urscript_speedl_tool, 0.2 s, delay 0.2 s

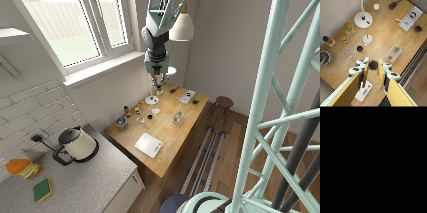R -8 404 642, 3 93 36, 100 -1 -6, 22. Base. Camera 1704, 0 69 73, 100 0 0

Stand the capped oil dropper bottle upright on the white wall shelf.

speedl(in_tool([0.000, 0.000, 0.000, 0.00, 0.00, 0.00]), a=5)
rq_move(254)
set_base([-0.031, 0.032, 0.62])
